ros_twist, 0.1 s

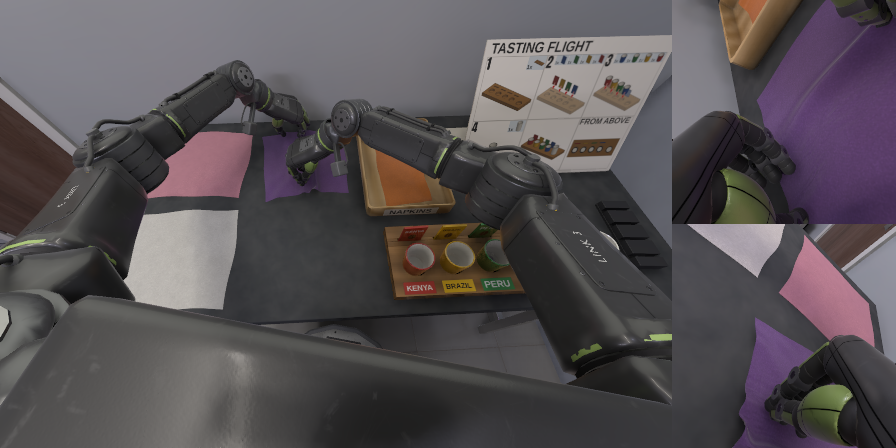R 496 166 23, 9 5 -100, -12 99 4, 0, tips 16 51 123, 23 54 127, 7 50 126, -13 47 122, -27 49 110. L 665 248 18, 29 14 -95, -32 95 4, 30, tips 15 -24 124, 21 -69 125, 4 -70 125, -12 -71 122, -27 -72 109. Base. Head 10 60. Camera 89 14 539, 49 9 -87, 17 -98 0

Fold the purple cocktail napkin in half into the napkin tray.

right_twist: {linear: {x: 0.004, y: 0.007, z: 0.011}, angular: {x: 0.00, y: 0.00, z: 0.00}}
right_gripper: {position: 0.000}
right_thumb: {thumb_x: 0.000, thumb_y: 0.000, thumb_z: 0.000}
right_index: {index_x: 0.000, index_y: 0.000, index_z: 0.000}
right_middle: {middle_x: 0.000, middle_y: 0.000, middle_z: 0.000}
right_ring: {ring_x: 0.000, ring_y: 0.000, ring_z: 0.000}
right_little: {little_x: 0.000, little_y: 0.000, little_z: 0.000}
left_twist: {linear: {x: 0.000, y: 0.000, z: 0.000}, angular: {x: 0.00, y: 0.00, z: 0.00}}
left_gripper: {position: 0.032}
left_thumb: {thumb_x: 0.000, thumb_y: 0.000, thumb_z: 0.000}
left_index: {index_x: 0.000, index_y: 0.000, index_z: 0.000}
left_middle: {middle_x: 0.000, middle_y: 0.000, middle_z: 0.000}
left_ring: {ring_x: 0.000, ring_y: 0.000, ring_z: 0.000}
left_little: {little_x: 0.000, little_y: 0.000, little_z: 0.000}
cmd_vel: {linear: {x: 0.000, y: 0.000}, angular: {z: 0.00}}
head: {pan: 0.00, tilt: 0.00}
